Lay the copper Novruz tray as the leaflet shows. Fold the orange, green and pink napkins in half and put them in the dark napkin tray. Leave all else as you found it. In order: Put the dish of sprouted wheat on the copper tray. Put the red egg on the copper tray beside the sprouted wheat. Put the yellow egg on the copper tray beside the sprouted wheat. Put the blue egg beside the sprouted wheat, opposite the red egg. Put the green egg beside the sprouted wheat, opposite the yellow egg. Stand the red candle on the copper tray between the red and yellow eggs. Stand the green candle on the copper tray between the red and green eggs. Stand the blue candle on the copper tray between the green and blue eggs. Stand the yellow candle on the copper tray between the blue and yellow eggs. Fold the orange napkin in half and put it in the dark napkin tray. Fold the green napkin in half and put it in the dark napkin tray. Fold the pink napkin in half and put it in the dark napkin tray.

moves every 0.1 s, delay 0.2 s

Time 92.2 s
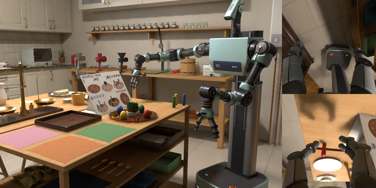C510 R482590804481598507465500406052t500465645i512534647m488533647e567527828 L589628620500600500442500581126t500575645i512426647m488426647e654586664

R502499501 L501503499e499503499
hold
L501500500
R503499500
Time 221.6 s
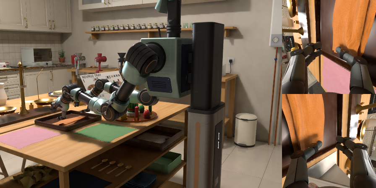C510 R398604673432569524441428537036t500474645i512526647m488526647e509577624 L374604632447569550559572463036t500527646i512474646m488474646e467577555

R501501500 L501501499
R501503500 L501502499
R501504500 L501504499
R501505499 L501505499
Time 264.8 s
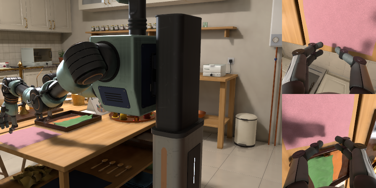C510 R364604605467593517422463550030t500476646i512523646m488523647e457555564 L337604564471593522578536449030t500524645i512477647m488477647e412553496

R504513500 L503513500
R503513500 L502513500
R502513499 L502513499
R502509499 L502509499
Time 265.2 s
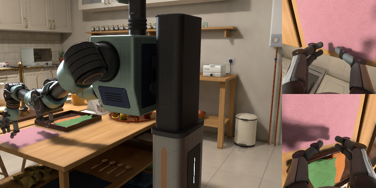C510 R365610606467593518422463551030t500476646i512523646m488523647e458556564 L338610564470593522578537449030t500524645i512477647m488477647e413554496

R502505500 L502505498
L501500499
hold
R501498499
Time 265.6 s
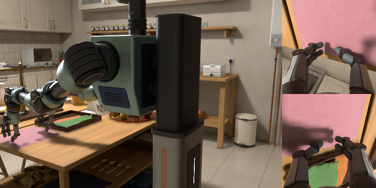C510 R365614606467593518422463551030t500476646i512523646m488523647e458557564 L338614564470593522578537449030t500524645i512477647m488477647e412554495

hold
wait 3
R502498498 L502498498
hold
hold
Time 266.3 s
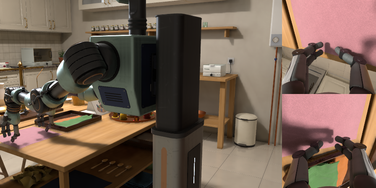C510 R365614606467593518422463551030t500476646i512523646m488523647e458556565 L338614564470593522578537449030t500524645i512477647m488477647e412553495

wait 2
R501500500 L501500499
R501501500
R501501500 L501500499
R500501499 L501500499
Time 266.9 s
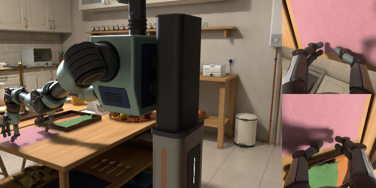C510 R365614606467593518422463551030t500476646i512523646m488523647e458557564 L338614564470593522578537449030t500524645i512477647m488477647e412554495

R500501500 L501501499
L500501499
Rt500499500 L500501499
R502502499 L502501498
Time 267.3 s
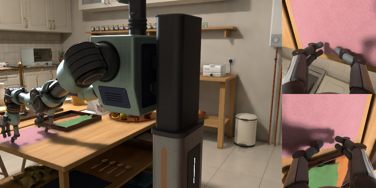C510 R364615606467593518422463551030t500476646i512523646m488523647e457555565 L338615565470593522578537449030t500524645i512477647m488477647e412553496

R503502498499500499500 L503501497500500499500
R505502497499500498500 L504501496
R506502496499500498500t500497500 L505502496499500498500
R506502495498500498500 L506502495498500498500
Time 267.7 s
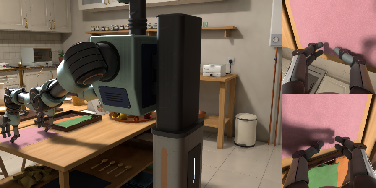C510 R365615606468593518422463551029t500478645i512523646m488523647e457555565 L338615564471593522578536449029t500523645i512477647m488477647e411552496

R507502495498500498500t500496501 L507502495498500498500t500504502
R507503495498500497500t500495502 L508502495499500498500
R508503494498500497500t500495502 L508503494498500497500t500505503
R508504494498500497500t500494502 L508503494498500497500t500506503
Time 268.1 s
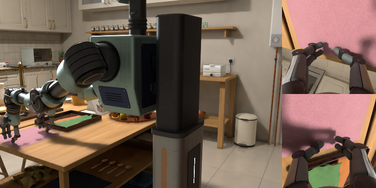C510 R366616605470594516421467552028t500478644i512523646m488523647e457555565 L339616563473594520579534449027t500521644i512477647m488477647e412553495

R509505494498500497500t500493502 L508504493498500497500t500508503
R509505493498500496500 L509504493498500497500t500509502
R510505493498500496500t500491503 L510505493497500496500
R510505493497500496500 L510505493497500496500t500510502
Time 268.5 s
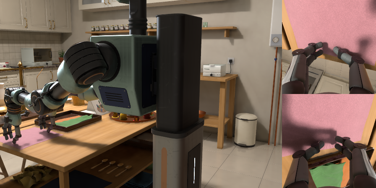C510 R369616603474596514420471552027t500479644i512523646m488523647e458556565 L342616561477595519580530448026t500520645i512477647m488477647e413555495

R510505492497500496500t500490503 L510505492498500496500t500511502
R511505492497500496500t500490503 L511505492498500496500
R511506492497500496500t500490502 L511505492497500497500t500511502
R511506492497500495500t500489502 L510505493497500497500
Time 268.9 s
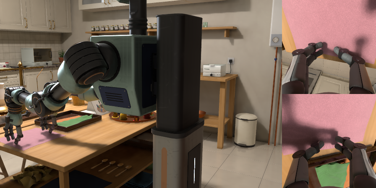C510 R372616600479597510419477553028t500478645i512523646m488523647e458557564 L345616559481597516581524447028t500522645i512477647m488477647e414557494

R511505492498500495500 L510505493497500496500
R510505492498500496500 L511505492497500496500
R510505493497500496500 L511504492498500496500
R511505493497500496500 L511504492498500496500
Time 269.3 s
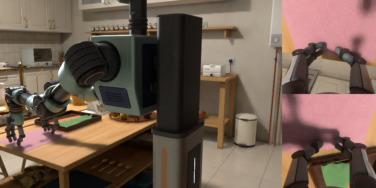C510 R376616598485599507418484554031t500476645i512523646m488523647e458558563 L349616556486598512583518447030t500524645i512477647m488477647e415558494

R511504493498500496500t500492503 L510504493498500497500
R510504492498499497500 L509504493498500497500
R510504493498499497500t500494502 L509503493498501497500
R510505493498500496500t500495501 L509503493497501497500t500505502
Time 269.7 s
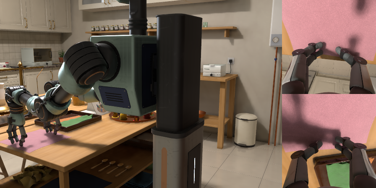C510 R379616595490599503417490555033t500473646i512523646m488523647e459559563 L353616553491599509583512446032t500526646i512477647m488477647e416561493

R509504494498500496500t500496501 L509503494498500497500t500504501
R509503494498500497500t500497501 L508502494498500497500t500503501
R508503495498500498500 L507502495498500498500t500502501
R507502495498500498500t500498501 L507501495498500498500t500501501
